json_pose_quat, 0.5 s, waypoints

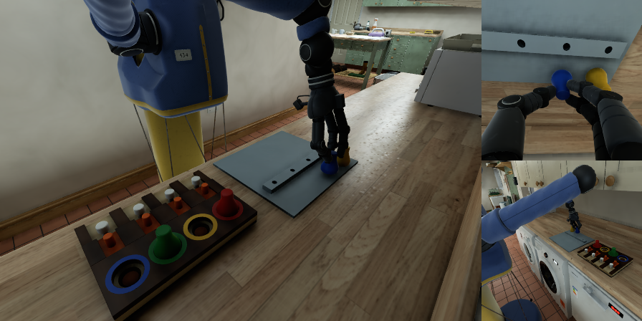R 843 -10 988, 33 7 -94, -6 100 5, 16, tips 0 -20 176, 15 18 178, -15 18 178. Camera 1090 -551 1310, -63 55 -54, 65 76 1
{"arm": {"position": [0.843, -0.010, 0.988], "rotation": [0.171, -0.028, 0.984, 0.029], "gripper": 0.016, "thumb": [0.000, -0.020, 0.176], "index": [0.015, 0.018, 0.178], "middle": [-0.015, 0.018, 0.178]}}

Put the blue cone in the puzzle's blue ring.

{"arm": {"position": [0.814, -0.077, 1.062], "rotation": [0.170, -0.028, 0.985, 0.029], "gripper": 0.001, "thumb": [0.000, -0.012, 0.173], "index": [0.015, 0.011, 0.176], "middle": [-0.015, 0.012, 0.175]}}
